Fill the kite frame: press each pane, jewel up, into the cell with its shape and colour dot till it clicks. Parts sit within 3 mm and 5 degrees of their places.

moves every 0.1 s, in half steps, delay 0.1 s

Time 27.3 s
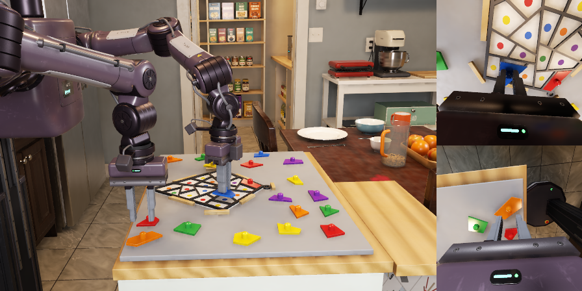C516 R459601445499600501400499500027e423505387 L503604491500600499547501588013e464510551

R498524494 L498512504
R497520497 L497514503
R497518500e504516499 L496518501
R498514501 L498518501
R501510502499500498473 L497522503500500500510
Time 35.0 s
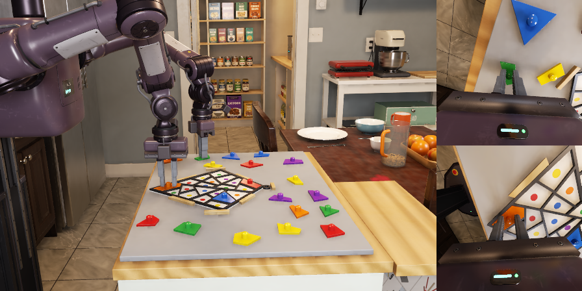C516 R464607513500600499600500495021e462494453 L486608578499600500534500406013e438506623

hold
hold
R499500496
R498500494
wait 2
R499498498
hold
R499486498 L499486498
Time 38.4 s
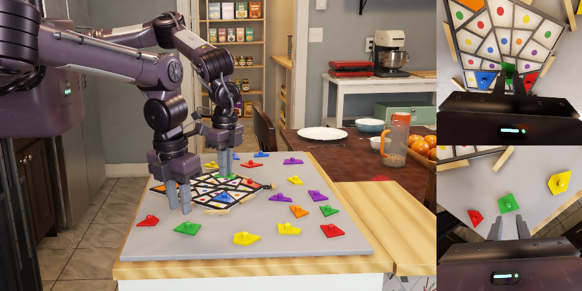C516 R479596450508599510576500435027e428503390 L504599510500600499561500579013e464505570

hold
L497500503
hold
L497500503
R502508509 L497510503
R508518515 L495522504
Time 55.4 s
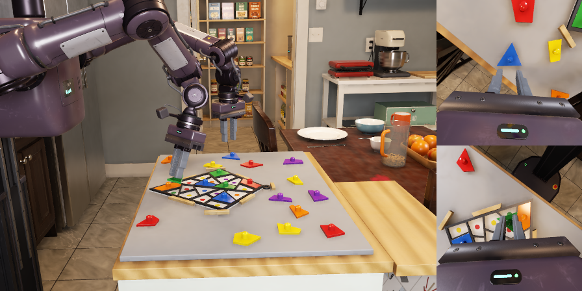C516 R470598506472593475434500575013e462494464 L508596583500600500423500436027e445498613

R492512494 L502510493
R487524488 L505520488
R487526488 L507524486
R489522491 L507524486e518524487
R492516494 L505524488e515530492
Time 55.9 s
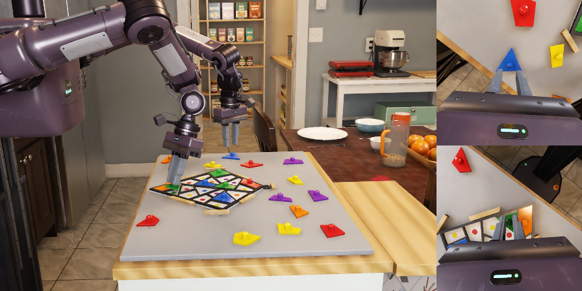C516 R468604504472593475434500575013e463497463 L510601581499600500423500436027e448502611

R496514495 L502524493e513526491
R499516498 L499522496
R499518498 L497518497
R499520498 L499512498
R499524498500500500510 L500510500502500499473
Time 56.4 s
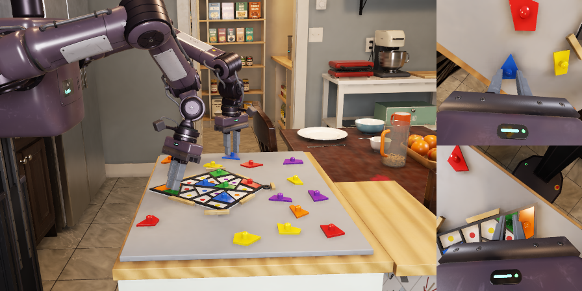C516 R467606504472593475434500575014e463499463 L510607580500600500423500436027e450506610

R499510498501500502507 L502506499
R499496498 L500502497
R499494498
hold
L496496498
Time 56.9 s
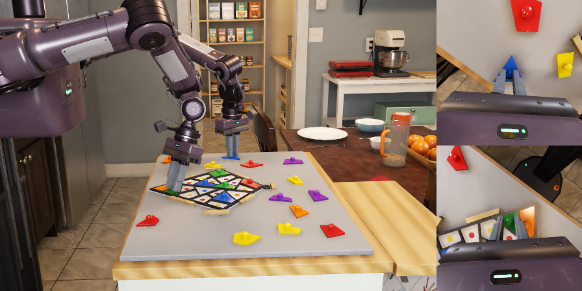C516 R468606504471593475434500575021e463499463 L511608580500600500423500436013e450506610

hold
hold
hold
R497476497 L497476497
R502454493502498499500 L496454493500498500500
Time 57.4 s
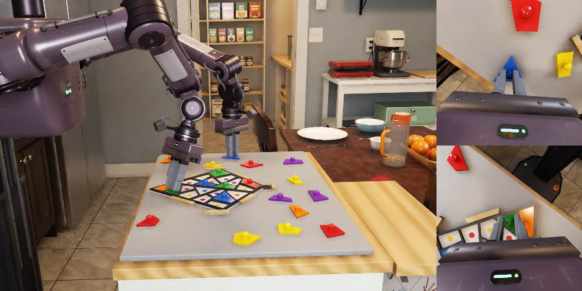C516 R468604504471593476434500575021e463498462 L511606580500600500423500436013e450505611

R518446469503486495500e487452477 L487444464500486500500
R539450439506472492506e483444459 L475450429500472500500
R558462417511462491500e481450442 L470464402500462500500
R569476405513456491500e479458431 L468476385501454502500
R573486398516450491500e480474419 L464486374501450502500e535492443
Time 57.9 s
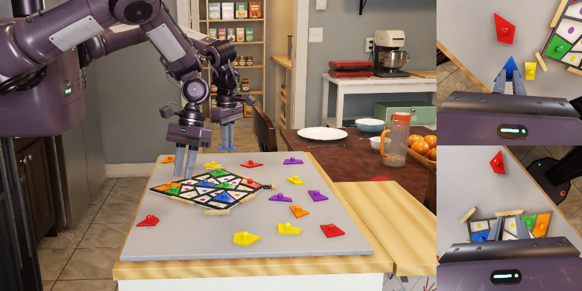C516 R480593488485596477416500554027e458485448 L505595560500600500444500417013e452502606

R576490396519448491500e483502398 L460492370500448500500e535492434
R576496393519448491500e483526390 L459498368500446500500e533490423
R574502393519448494500e481544394 L459504368500446500500e534498414
R570508398517448495500e482550410 L461508374500448500500e531510414
R565512408516452497500e485550431 L464514383499452498500e524508412
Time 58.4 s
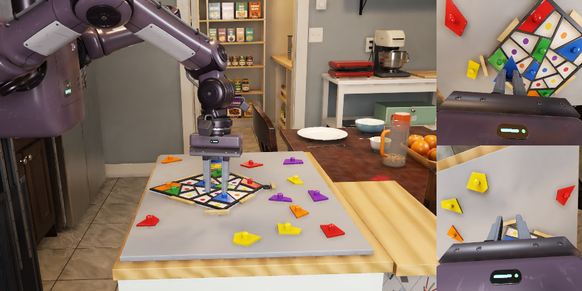C516 R501593459499600492400499508027e452491419 L495595524500600501491501400013e461500585

R558516420514458498500e490548453 L468518400499458498500e518508418
R545516436511466501500e497536476 L474518422498464501500e513518433
R523508466506480500500 L483510456498480501500
L494502490499494498500
R497496505
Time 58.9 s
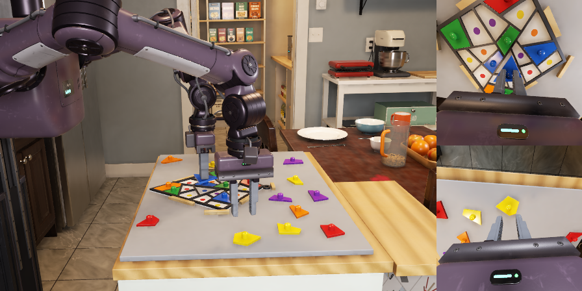C516 R512596444499600501401500483027e450498412 L489599506500600500516500401013e464503571

L497498505
hold
hold
L500500500
L500500503
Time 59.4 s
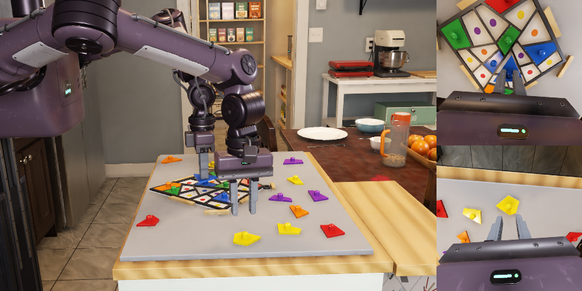C516 R511596444500600500401500483027e450498411 L490599506500600500516500401013e464503571

hold
hold
R497498503
hold
R499504498 L498506501
R499514496 L498518504
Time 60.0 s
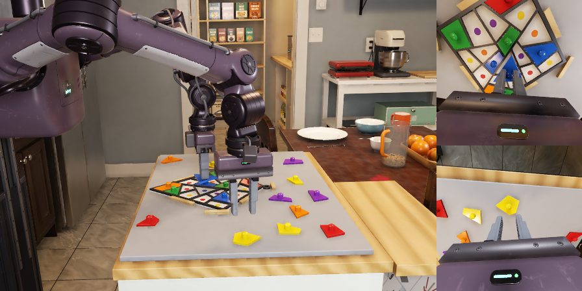C516 R511596444500600500401500483027e450498411 L490599506500600500516500401013e464503571

R499522493e506526498 L498524504
R499526490e506532495 L500522503
R499526490 L498518501
R499524493 L498516501
R497522497 L497514503
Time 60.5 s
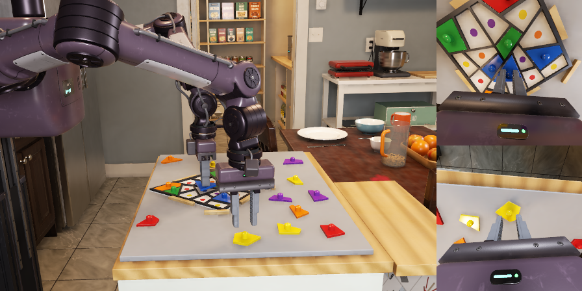C516 R512603442500600500401500483027e451504410 L490605507500600500516500401013e465507570

R497518500 L497516503
R497514503 L497518503
R498510501 L498518501
R498508501500500500473 L498514501500500500510
R501506502 L500500503501500502508
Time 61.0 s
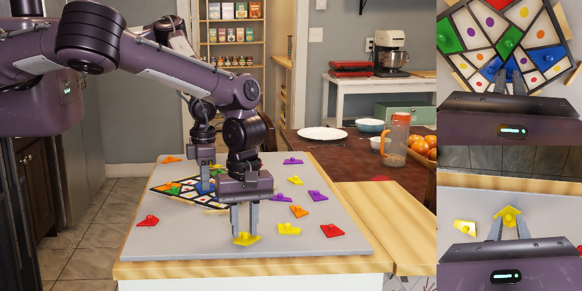C516 R511608442500600500401500483027e452506411 L490608507500600500516500401013e465508570

L500494503
L500492503
hold
hold
L496498501
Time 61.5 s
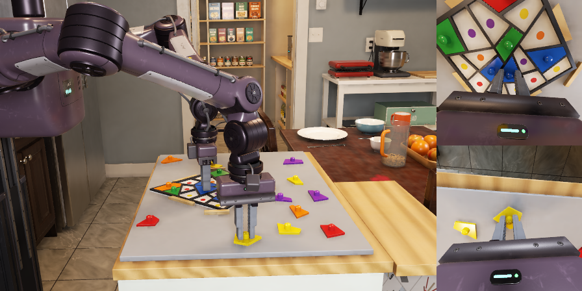C516 R512608441500600500401500483013e452506411 L490607507499600501516501401021e465507570

hold
hold
hold
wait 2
R495496504 L495498504
R497496505 L495498507
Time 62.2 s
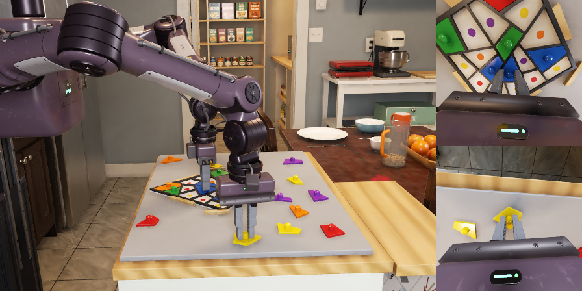C516 R512608442500600500401500483013e452506411 L490607507499600501516501401021e465507570

hold
hold
hold
R497476500 L497476500
R492454507500498500500 L503454503499502498500
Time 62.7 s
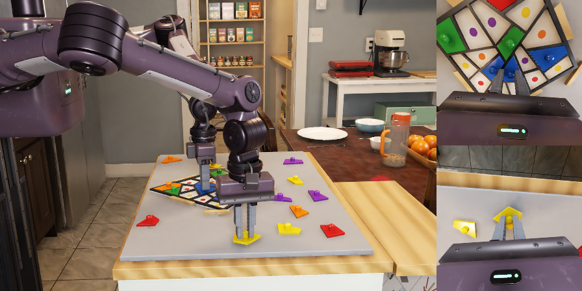C516 R512606442500600500401500483013e451505410 L490605507499600501516501401021e465506570

R476444537500482500500 L532444515499510493500
R459446571500462500500 L565446525501522489506
R445460598500448500500 L591458534501532486500
R437476614500440500500 L608474538500538484500
R431490619498436501500 L619486542497540481500e497490497
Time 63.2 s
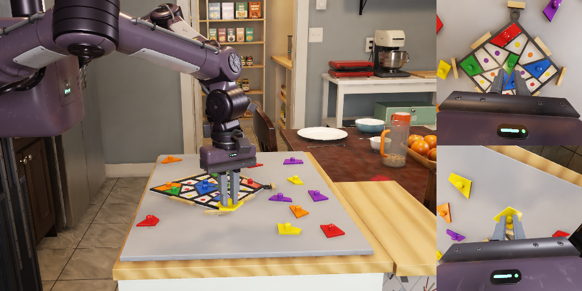C516 R501595462500600500415500448013e451498413 L509593514510600499493500400027e463499572

R430496623498434501500 L622492542496542480500
R428504621500434500500 L618498540496542480500
R432512616501438502500e532496573 L611506536494540481500
R440520601501446502500e529500573 L597512529494534484500
R452522582500456500500e526506565 L578516525495528486500e509544486
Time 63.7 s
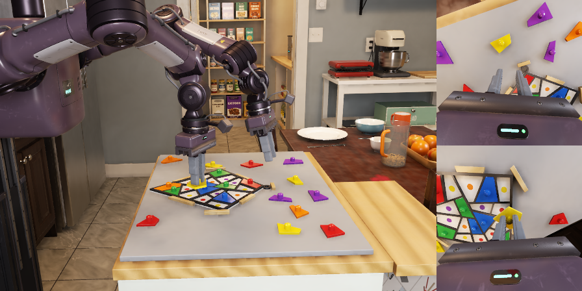C516 R483597493500600499458499409013e459496431 L541594524524596488457500410027e464502571

R471514546503476500500e515508538 L544512514496516490500e506536495
R489504515
R496498498500500500500
R497498497500500500500
R499498498
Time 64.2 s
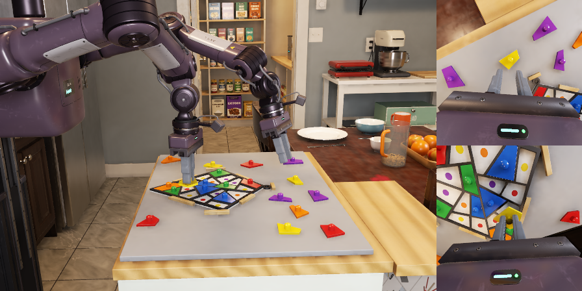C516 R479599499499600500469500405013e461497435 L547595525527595485451501413027e464505571

hold
hold
hold
R500500497
hold
L497500500
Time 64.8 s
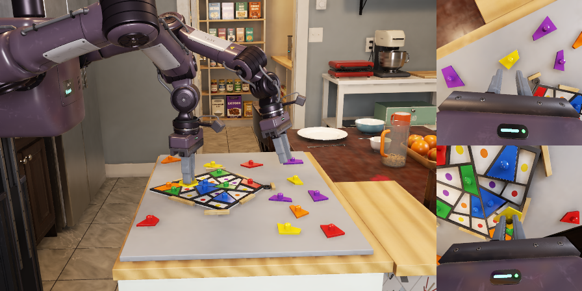C516 R480599499499600500469500405013e461497435 L547595525527595485451500413027e464505571

hold
hold
R497510503 L506508495
R497522503 L516518488
R498526501 L522526486
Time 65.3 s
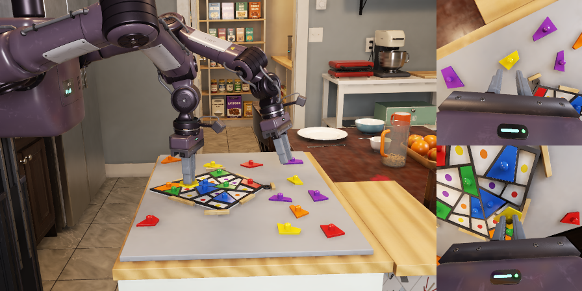C516 R480601500499600500469500405013e462498436 L549597524527595485451500413027e465508567

R497522500 L522526486
R497516500 L516524488e501556446
R497514500 L511522491e496552450
R496514501 L500522497500500500500
R496516501 L497516500
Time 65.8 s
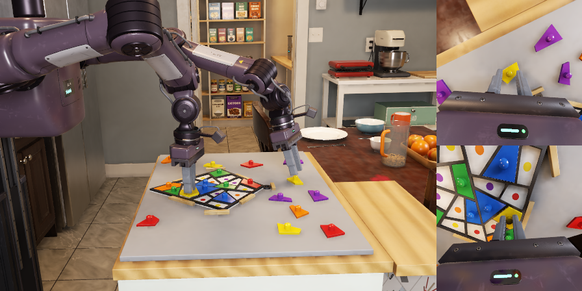C516 R480607499499600500469500405013e463501437 L554604521527595485451500413027e465519556

R498516501 L494512502
R498518501500500500510 L494508502500500500473
R498508501500500500508 L497508503
R498496501
R498492501
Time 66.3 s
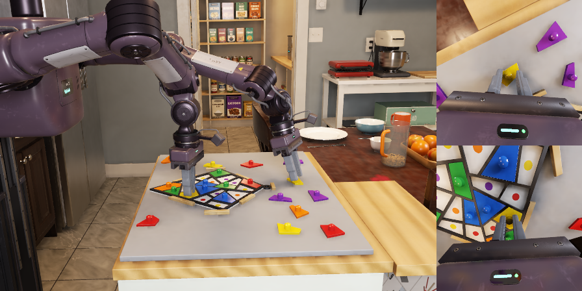C516 R479608500499600500469500405013e463502437 L554608521526595485451500413027e465521554

hold
L491498502
hold
R497498500
hold
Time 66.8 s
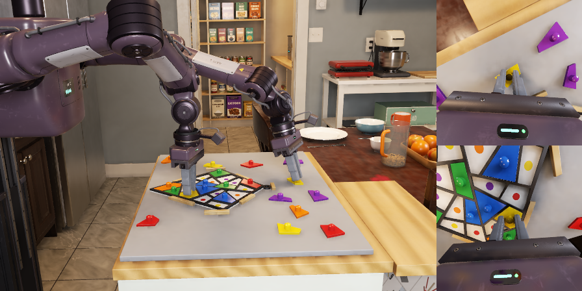C516 R480607500499600500469500405021e463501437 L555608521526595485451500413013e465521555

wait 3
L490496504
hold
L491496502
hold
hold
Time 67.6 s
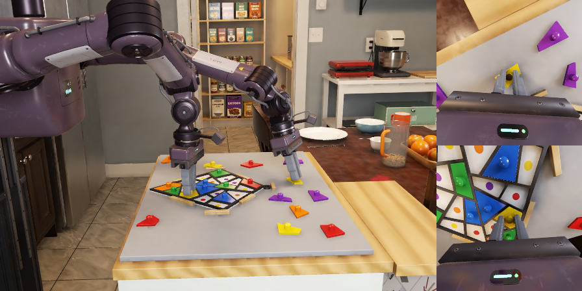C516 R480607500499600500469500405021e463501437 L554607521526595485451500413013e465520556

R497476500 L494476502
R502454496499498498500 L490454504500496500500
R527446476499488496500 L467448508500476500500
R555452457499478493506 L441454509500452500500
R578464440498472491500e482472473 L426464512500436500500
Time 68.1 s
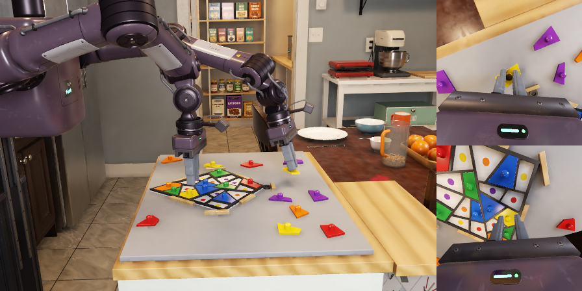C516 R486597495502600500477500403021e460495432 L548597522529595490468500405013e465511567

R591476428498466489500e483476478 L416478513500426500500
R600482420499462487500e483484472 L408486514501418502500
R607484416499460487500e489498472 L403490514501410502500
R609490415501460486500e495518470 L397496513501408502500e501500492
R607494416501460486500e499536469 L394500513501408502500e499482477
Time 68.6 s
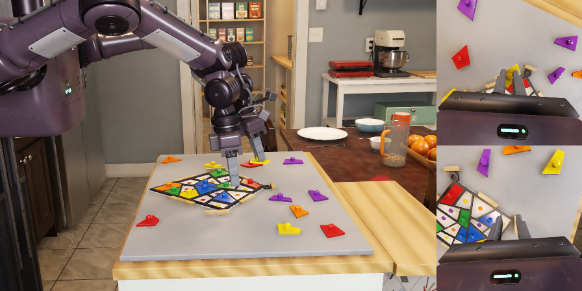C516 R515592473514599502513501401027e455492424 L523593526528595513544499410013e464507575

R607498416502458485500e504542478 L394504513501408502500e497464466
R606502418504458486500e508542491 L394508513501408502500e494460463
R601506422504462486500e517544507 L397512513500412503500e494464466
R594510431505464488500e523548523 L404516512500418503500e492466470
R582512442505468490500e527548537 L417518512500428503500e492472473
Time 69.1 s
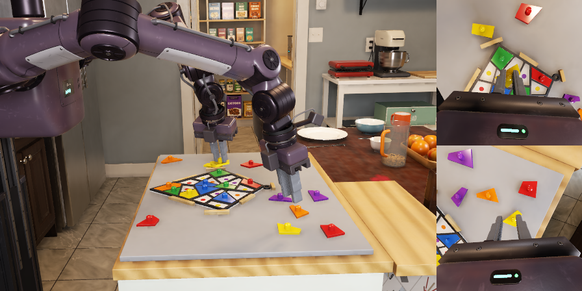C516 R544593450522597513548501412027e457503421 L496596528509595529596499472013e462496568

R567514452505474490500e529550549 L429518510501440502500e493478480
R540508476502484493500e520538538 L454510506501462502500e497488484
R512502495
L494500502
L497500503
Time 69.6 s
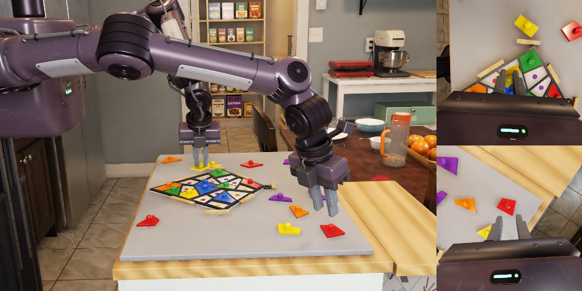C516 R554595443524595518559500419027e461510427 L487598529499595531600500501013e461493566

hold
hold
R494500502 L500500500
R493500504 L503500500
R493498504 L501500502
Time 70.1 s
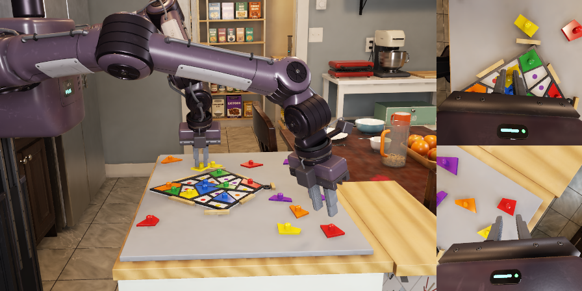C516 R553596443525595518559500419027e461510427 L487598529499595531600500501013e461493565

hold
hold
R504508510 L498512510
R513518518 L498524515
R517526520 L499526517
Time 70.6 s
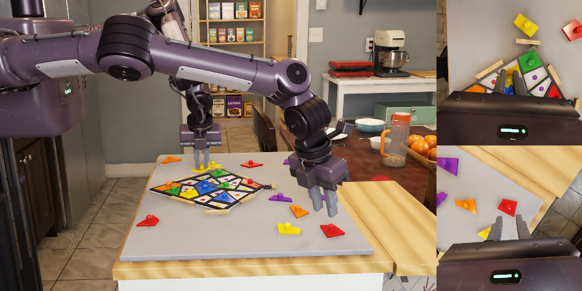C516 R555598445524595518559500419027e462512430 L487601530499595531600500501013e462495566

R517524520 L498520513
R510524515 L497516505
R505522512 L496514501
R500520506 L497514500
R494516502 L498516501
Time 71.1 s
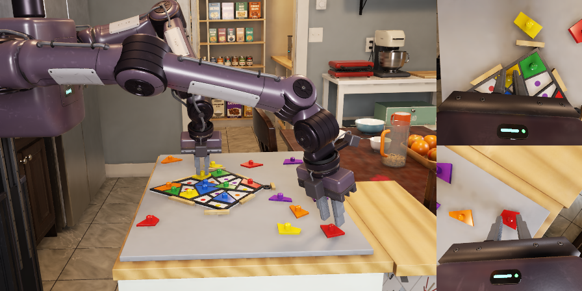C516 R559605448524595518559500419027e465520440 L487606532499595531600500501013e463498566

R493512501 L498516501
R496508501500500500473 L498518501499500498510
R496508501 L498508501497500500508
L498496501498500501500
L498494501
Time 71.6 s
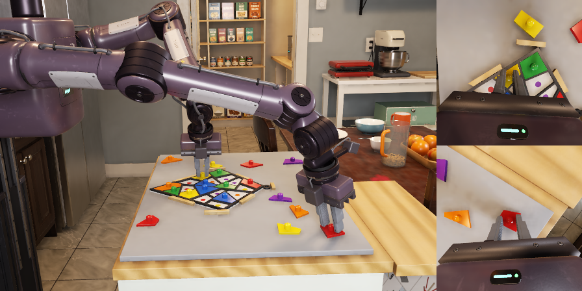C516 R559608448524595518559500419014e465522441 L487607532499595531600500501023e463498566

hold
hold
hold
hold
hold
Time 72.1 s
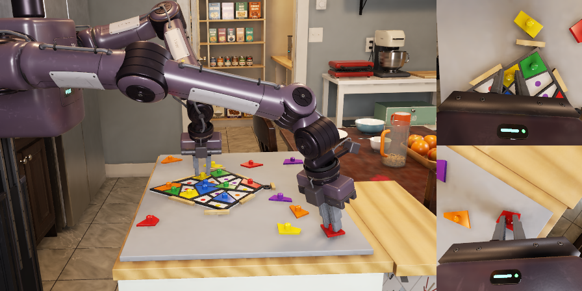C516 R559608448524595518559500419013e465522441 L488606532499595531600500501021e463498566

hold
hold
hold
R489496502
hold
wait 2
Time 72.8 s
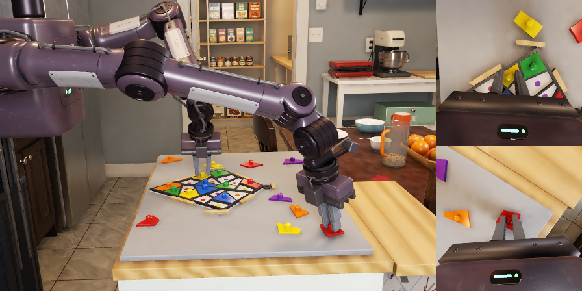C516 R559607448524595518559500419013e465521440 L487606532499595531600500501021e463498566

hold
R491476502 L497476503
R487456503 L501454504500502500500e491470502
R466450516502510499500e487466452 L519448513500514500500
R440456532500520500500e477472422 L541454523500526500506
R422464545498526501500e470486420 L562464531500536500500
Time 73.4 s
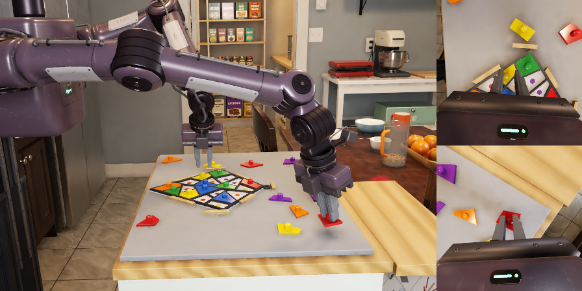C516 R555599451526595517554500416013e461513427 L491597534502595531600500494021e460491568

R411476557500532503500 L576474537500544500500
R402482565501536502500 L586482544500550500500
R395488568500540500500 L593488546499554498500e500506521
R388494569500542500500 L598490547499558498500e508526533
R385498572501542502500 L599494549500560500500e512542540
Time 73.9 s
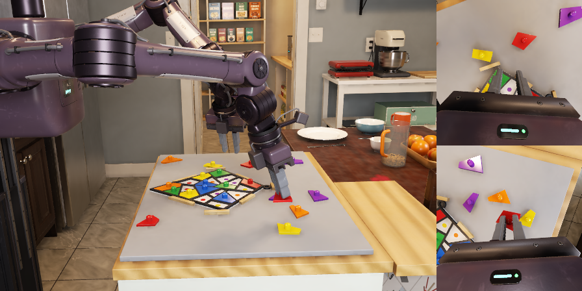C516 R529594466530595507524500403013e454512412 L514592544515595527587500450027e459490574

R385504572500542503500 L598500547500558500500e512546535
R388508572500542503500e524476543 L595504544499556498500e511544522
R394512567500540503500e527454561 L588508543499554498500e512548516
R400514559498536501500e528450574 L581510538499552498500e514558509
R410518552498532501500e526456578 L570514534500544497500e513556497
